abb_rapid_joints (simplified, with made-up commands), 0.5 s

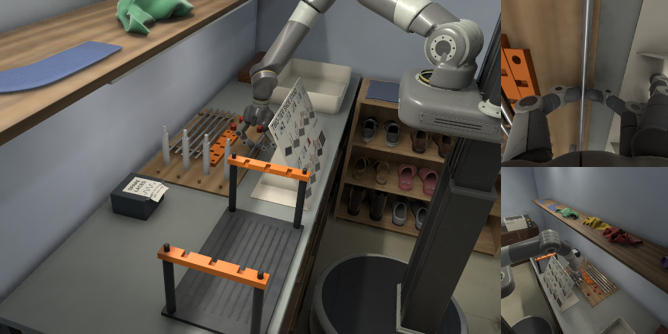R joints 30 67 30 97 -70 35 -148, 613 -57 21, 5 0 -100, -100 4 -5, 5, tips 0 -17 157, 30 115 164, 0 11 159, -30 117 164. Torso joints 914. Base. Camera 262 1267 820, 22 -81 -54, -95 -30 5
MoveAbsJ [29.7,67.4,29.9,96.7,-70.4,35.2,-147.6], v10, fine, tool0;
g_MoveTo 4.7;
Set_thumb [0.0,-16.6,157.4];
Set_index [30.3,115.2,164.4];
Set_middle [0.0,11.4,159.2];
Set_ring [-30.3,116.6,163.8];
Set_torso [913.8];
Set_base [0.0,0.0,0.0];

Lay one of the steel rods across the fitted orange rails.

MoveAbsJ [31.3,63.1,32.0,99.4,-68.4,37.7,-149.9], v80, fine, tool0;
g_MoveTo 0.0;
Set_thumb [0.0,-11.3,155.6];
Set_index [30.3,100.4,172.7];
Set_middle [0.0,3.6,155.7];
Set_ring [-30.3,103.6,172.4];
Set_base [-0.1,0.0,0.0];
